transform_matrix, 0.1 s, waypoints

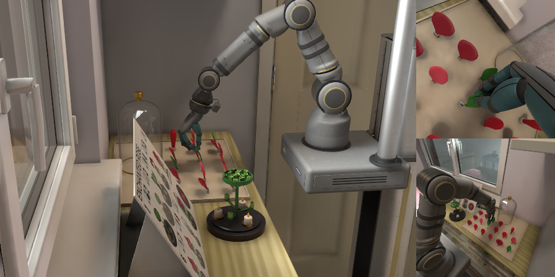R 462 -23 90, -32 0 -95, 95 0 -32, 0, tips 13 34 104, 19 43 106, 3 46 105. Base. Camera 626 1455 711, -13 -92 -37, -99 13 1
matrix: -0.004 0.946 -0.323 0.462 1.000 0.004 0.000 -0.023 0.001 -0.323 -0.946 0.090; gripper: 0.000; thumb: 0.013 0.034 0.104; index: 0.019 0.043 0.106; middle: 0.003 0.046 0.105
base: 0.000 0.000 0.000

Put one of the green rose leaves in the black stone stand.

matrix: -0.004 0.946 -0.323 0.475 1.000 0.004 0.000 -0.002 0.001 -0.323 -0.946 0.133; thumb: 0.014 0.046 0.099; index: 0.017 0.034 0.102; middle: 0.003 0.043 0.103
base: 0.001 0.000 -0.001
